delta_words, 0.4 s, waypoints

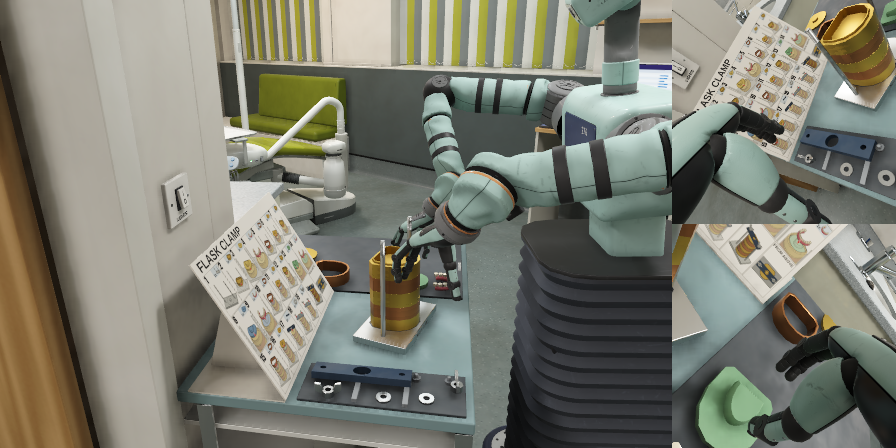R 170 546 1225, 0 100 1, -98 0 21, 48, tips 13 8 104, 18 68 105, 4 68 105. L 127 377 730, -1 100 1, 71 1 -70, 81, tips 13 10 103, 18 -89 104, 3 -90 105. Base. Camera 1396, -1 35 94, 100 4 0

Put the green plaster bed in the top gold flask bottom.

R down 16 away 3 tipaway 0 close 1t500502500i500501500m500500500 L right 0 B500500500
